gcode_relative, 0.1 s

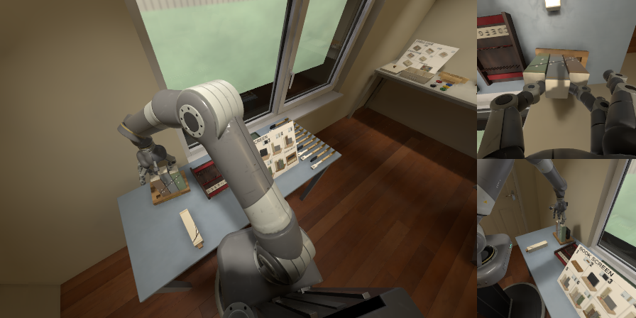R 543 388 230, 8 4 -100, -20 98 2, 37, tips 0 -31 175, 30 95 176, 0 29 178, -30 94 176. Base. Camera 14 138 873, 61 -16 -78, -25 -97 0

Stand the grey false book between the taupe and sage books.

G91 G1 X0.2 Y0.0 Z2.3 A0.0 B0.0 C0.0 S40.9
M100 (thumb) 0.0 -1.5 0.1
M100 (middle) 0.0 2.1 0.4
